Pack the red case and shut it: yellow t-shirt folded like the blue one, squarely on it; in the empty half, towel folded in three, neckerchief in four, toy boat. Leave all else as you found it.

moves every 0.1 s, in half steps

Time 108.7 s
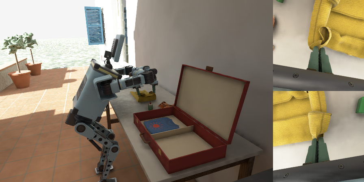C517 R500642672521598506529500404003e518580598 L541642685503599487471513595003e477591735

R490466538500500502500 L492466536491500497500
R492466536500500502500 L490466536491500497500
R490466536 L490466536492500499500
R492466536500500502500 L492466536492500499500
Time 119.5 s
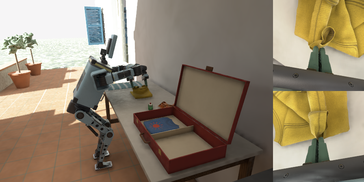C517 R485641729524595480528473408003e497579667 L525641741513589456475546585003e454601805

R491532530496500499500 L493530530496500499500
R493530530496500499500 L492530528496500499500
R492528528496500499500 L494528525496500499500e481514523
R492528526496500499500 L494528525496500499500
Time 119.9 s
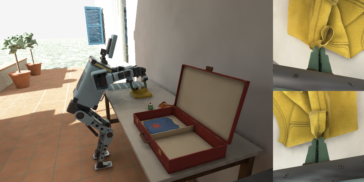C517 R483647735525594476527470409003e495583675 L524648747514587453475549584003e450605810

R494526525496498499500 L494524525496500499500
R494526525496498499500 L492524524496500499500
R494524525496500499500 L494524523496500499500
R494522523496500499500 L494524523
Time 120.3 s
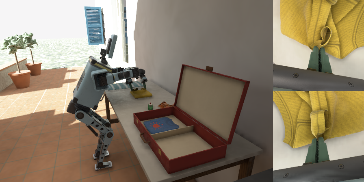C517 R482653740526593473527466410003e492586683 L522653752515586451475552582003e446609814

R493522521498500498500 L495522521498500500500
R495520519498500498500 L495518519498500498500
R495518519 L495516519
R495514519 L493514519498500500500
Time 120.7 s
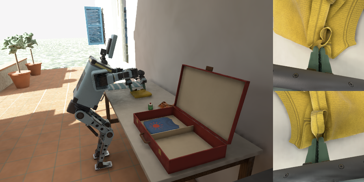C517 R481657745527592472527465410003e489589688 L521657757516585450476553581003e443612817

R496510513 L496508511
hold
R500500500
hold
hold
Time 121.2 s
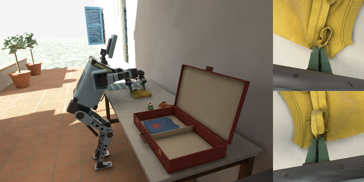C517 R481658746527592472527465410003e488590689 L521657757515585449476553581003e443612817

R499498504504500499500 L499500506506500501500
R498498511509500503507 L496498513515500504510
R496498513515500504500e508494487 L494498513523500506507
R496500513519500503516 L496498511528500508515
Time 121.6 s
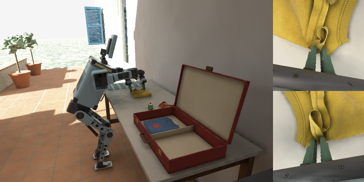C517 R480657748526594477528470409010e489590688 L520657760513590458474544586010e444609817

R498500511519500503500 L497500509530500509500
R498502511519500505508 L498502511528500510511e523468478
R498502511521500505500 L498502511528500508500
R496502511521498503500 L496502513530500507500
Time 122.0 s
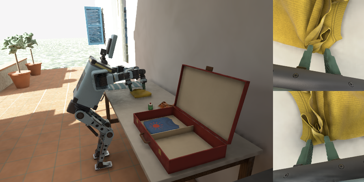C517 R479657750523597491528485405028e492591683 L519658762507597477472524593028e449603812

R496504513519498503500 L496504513528500508500
R495504517515500504500 L495504517524500508500
R493504521513500504500 L493504521519500507500
R492504526511500502500 L492502526517500505500
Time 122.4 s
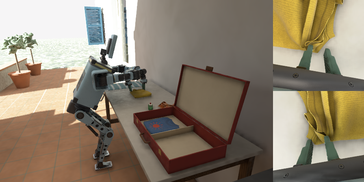C517 R478658753520598503529497404028e493593680 L518658765501600495471505596028e452600808

R492502528506500501500 L492502526511500502500
R492500528 L492500528
R492498528 L492498528
R492494528e487492522 L492494528
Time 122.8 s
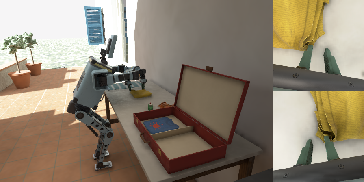C517 R477658759520598505529500404028e491594684 L517658771500600500471500596028e451599811

R494480523 L494480523
R495466517 L495466517500500500503
R497456505502500500500 L498456502e500472502
R500456488502500500504 L502456489
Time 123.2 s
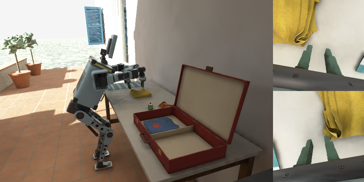C517 R475652763520598506529500404028e490590687 L515652774500600499471501596031e449596813

R505454479 L507454481
R504454475500500500505 L506454475500500502505
R504452473 L508450472
R505450469 L507450470
